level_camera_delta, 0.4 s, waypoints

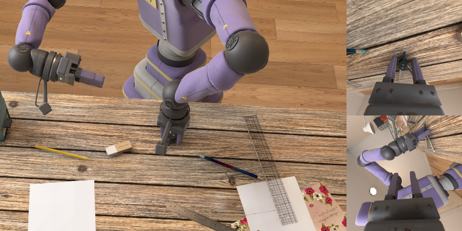R -113 964 753, 97 20 -16, -13 92 36, 24. L 65 1110 699, 0 100 0, -91 0 42, 32. Camera 1123, 5 82 57, 100 -6 0

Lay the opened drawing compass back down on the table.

R500500500 L500500500500500500468
